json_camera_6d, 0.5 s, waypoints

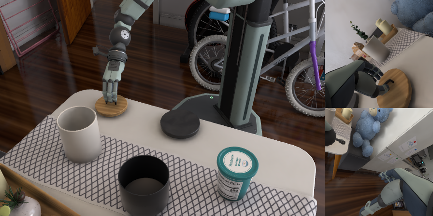R -194 -452 1197, 0 77 64, -93 23 -28, 81, tips 13 -10 103, 18 89 104, 3 90 105, -11 90 102. L -172 -37 1040, -7 91 41, 8 -41 91, 24, tips 13 -21 104, 18 -58 105, 4 -57 105, -10 -58 102. Camera 683, 0 -77 -64
{"right": {"position": [-0.194, -0.452, 1.197], "rotation": [0.362, 0.596, -0.717, -0.932, 0.233, -0.277], "gripper": 0.081, "thumb": [0.013, -0.010, 0.103], "index": [0.018, 0.089, 0.104], "middle": [0.003, 0.090, 0.105], "ring": [-0.011, 0.090, 0.102]}, "left": {"position": [-0.172, -0.037, 1.040], "rotation": [-0.994, -0.095, 0.045, 0.080, -0.408, 0.909], "gripper": 0.024, "thumb": [0.013, -0.021, 0.104], "index": [0.018, -0.058, 0.105], "middle": [0.004, -0.057, 0.105], "ring": [-0.010, -0.058, 0.102]}}

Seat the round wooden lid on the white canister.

{"right": {"position": [-0.194, -0.452, 1.197], "rotation": [0.362, 0.597, -0.716, -0.932, 0.234, -0.277], "gripper": 0.081, "thumb": [0.013, -0.010, 0.103], "index": [0.018, 0.089, 0.104], "middle": [0.003, 0.090, 0.105], "ring": [-0.011, 0.090, 0.102]}, "left": {"position": [-0.172, -0.028, 1.047], "rotation": [-0.994, -0.096, 0.045, 0.081, -0.408, 0.909], "gripper": 0.024, "thumb": [0.013, -0.022, 0.105], "index": [0.018, -0.058, 0.105], "middle": [0.004, -0.058, 0.105], "ring": [-0.010, -0.058, 0.102]}}
